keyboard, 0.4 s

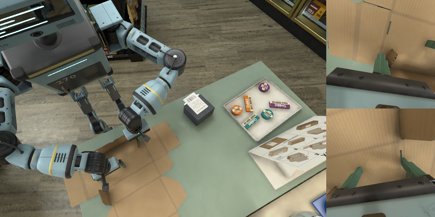R -306 909 144, 0 100 0, -87 0 -50, 110. L -169 879 300, 6 99 -9, -87 1 -50, 0. Base. Camera 1703, -6 88 47, 100 7 0

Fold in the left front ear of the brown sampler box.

L> a43 f17 s7 i4 j3
